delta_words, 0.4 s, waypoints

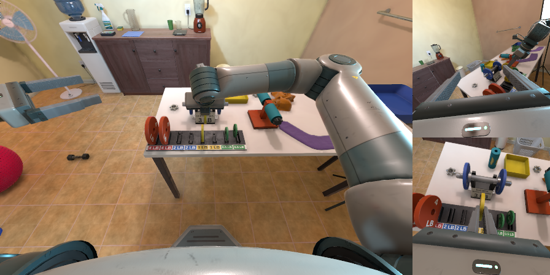R -4 395 472, 0 82 57, 100 -1 1, 10. L -361 225 375, 67 16 73, 73 6 -68, 128. Base. Camera 573, 0 77 64, 100 0 0

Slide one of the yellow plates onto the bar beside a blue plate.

R left 116 up 26 away 65 tipaway 1 tipleft 1 close 10 L up 1 tipaway 0 B500500500
